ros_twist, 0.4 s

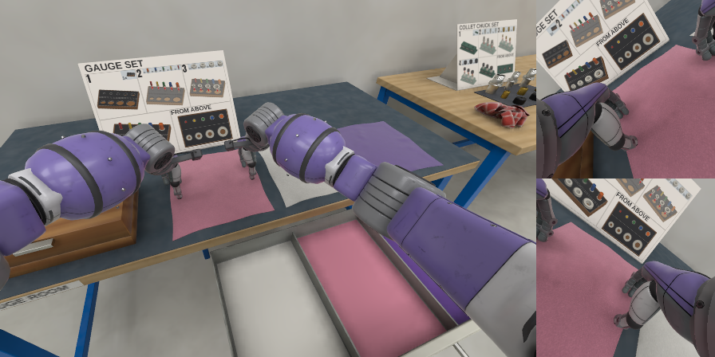R 711 -166 849, -1 0 -100, 100 1 -1, 45, tips 15 17 124, 21 77 126, 4 77 125, -12 77 122. L 707 36 845, 0 0 -100, -100 -1 0, 45, tips 15 -17 124, 21 -76 125, 4 -76 125, -12 -78 122. Base. Head -20 41. Camera 173 -29 1295, 71 -26 -66, -34 -94 0

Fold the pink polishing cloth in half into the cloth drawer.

right_twist: {linear: {x: 0.001, y: 0.000, z: -0.009}, angular: {x: 0.00, y: 0.00, z: 0.00}}
right_gripper: {position: 0.044}
right_thumb: {thumb_x: 0.000, thumb_y: 0.000, thumb_z: 0.000}
right_index: {index_x: 0.000, index_y: 0.000, index_z: 0.000}
right_middle: {middle_x: 0.000, middle_y: 0.000, middle_z: 0.000}
right_ring: {ring_x: 0.000, ring_y: 0.000, ring_z: 0.000}
left_twist: {linear: {x: 0.000, y: -0.001, z: -0.007}, angular: {x: 0.00, y: 0.00, z: 0.00}}
left_gripper: {position: 0.045}
left_thumb: {thumb_x: 0.000, thumb_y: 0.000, thumb_z: 0.000}
left_index: {index_x: 0.000, index_y: 0.000, index_z: 0.000}
left_middle: {middle_x: 0.000, middle_y: 0.000, middle_z: 0.000}
left_ring: {ring_x: 0.000, ring_y: 0.000, ring_z: 0.000}
cmd_vel: {linear: {x: 0.000, y: 0.000}, angular: {z: 0.000}}
head: {pan: 0.00, tilt: 0.00}
